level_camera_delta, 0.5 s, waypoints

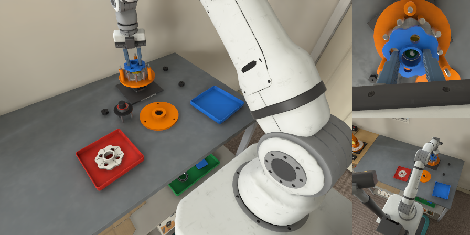R -168 402 703, 0 100 0, 99 0 16, 36. Base. Camera 541, 0 72 70, 100 0 0

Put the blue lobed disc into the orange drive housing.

R501512500500500500490 B500500500
